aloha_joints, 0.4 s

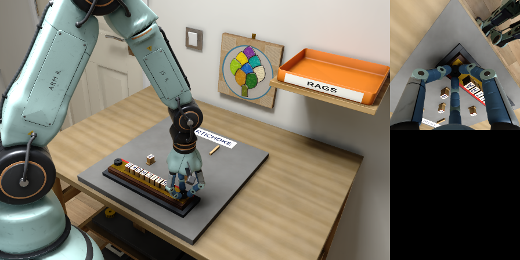R joints 48 19 130 15 25 -146, 229 -272 74, 1 0 -100, 8 100 0, 19, tips 0 -17 145, 15 9 145, -16 9 146. Torso joints 272. Base. Camera -492 -450 739, 83 18 -53, 23 -97 4
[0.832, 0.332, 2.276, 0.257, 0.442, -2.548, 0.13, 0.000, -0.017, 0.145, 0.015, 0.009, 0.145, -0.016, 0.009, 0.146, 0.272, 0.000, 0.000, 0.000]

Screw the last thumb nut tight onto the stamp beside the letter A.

[0.832, 0.335, 2.274, 0.246, 0.444, -1.616, 0.02, 0.000, -0.006, 0.140, -0.002, 0.000, 0.136, 0.002, -0.001, 0.136, 0.272, 0.000, 0.000, 0.000]
